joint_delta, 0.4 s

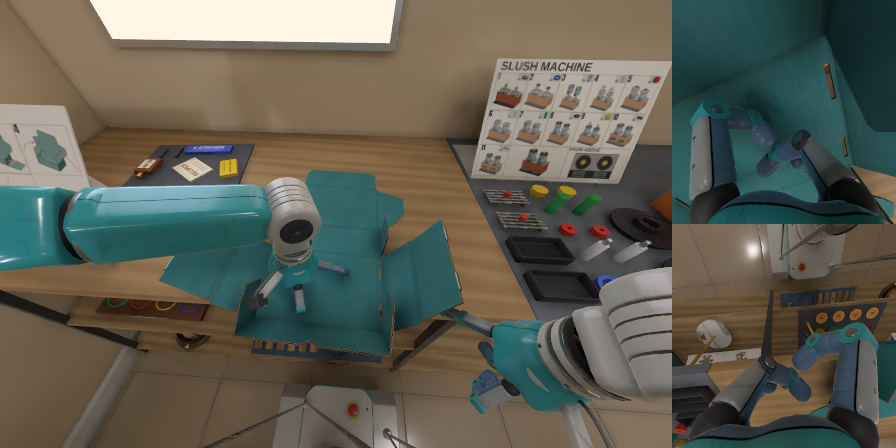R joints 19 46 -73 125 27 -80 39, 217 -194 865, 8 6 -99, 76 65 10, 61, tips 0 23 85, 20 0 91, 0 98 107, -20 0 91. L joints 36 15 -70 76 39 -81 -4, 344 99 798, -3 10 -99, -34 93 10, 68, tips 0 -24 85, 19 0 91, 0 -105 99, -19 0 91. Torso joints 630. Base. Head 4 49. Camera 152 5 1221, 65 4 -76, 7 -100 0

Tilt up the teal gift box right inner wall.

R567370507476572348525502t500500501i500500500m500503497r500500500 L511473490453503479498485t500500501i500500501m500509510r500500500 B500500500 E501499
